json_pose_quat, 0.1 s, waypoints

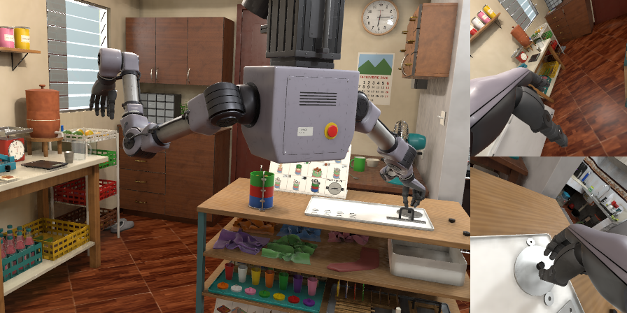R 281 -857 830, 0 0 -100, 0 -100 0, 28, tips 15 26 124, 22 68 125, 5 68 125, -11 40 66, -27 38 60. L 592 425 1214, 0 0 -100, -100 0 0, 96, tips 15 12 123, 26 -105 124, 5 -106 125, -16 -106 122, -40 -102 103. Base. Camera -1008 723 1357, 87 -45 -18, -45 -89 4
{"right": {"position": [0.281, -0.857, 0.830], "rotation": [0.001, 1.000, 0.002, 0.001], "gripper": 0.028, "thumb": [0.015, 0.026, 0.124], "index": [0.022, 0.068, 0.125], "middle": [0.005, 0.068, 0.125], "ring": [-0.011, 0.040, 0.066], "little": [-0.027, 0.038, 0.060]}, "left": {"position": [0.592, 0.425, 1.214], "rotation": [0.000, -0.707, 0.707, 0.000], "gripper": 0.096, "thumb": [0.015, 0.012, 0.123], "index": [0.026, -0.105, 0.124], "middle": [0.005, -0.106, 0.125], "ring": [-0.016, -0.106, 0.122], "little": [-0.040, -0.102, 0.103]}, "base": [0.000, 0.000, 0.000]}

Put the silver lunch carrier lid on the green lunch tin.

{"right": {"position": [0.281, -0.858, 0.805], "thumb": [0.015, 0.025, 0.125], "middle": [0.005, 0.069, 0.125], "ring": [-0.011, 0.040, 0.065]}}
